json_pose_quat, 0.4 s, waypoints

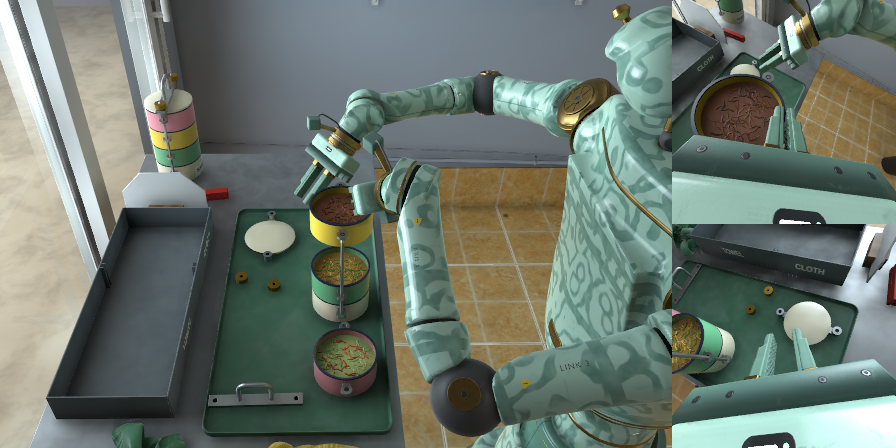R 585 -341 129, 59 38 -71, 55 -84 1, 24. L 466 -169 253, 22 -74 -63, -96 -29 1, 4. Base. Camera 545 688 906, -2 -77 -64, -100 2 0
{"right": {"position": [0.585, -0.341, 0.129], "rotation": [0.106, -0.886, -0.266, -0.365], "gripper": 0.024}, "left": {"position": [0.466, -0.169, 0.253], "rotation": [0.260, 0.728, -0.536, 0.340], "gripper": 0.004}, "base": [0.000, 0.000, 0.000]}

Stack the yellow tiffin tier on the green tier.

{"left": {"position": [0.466, -0.169, 0.212], "rotation": [0.257, 0.728, -0.537, 0.339], "gripper": 0.000}}
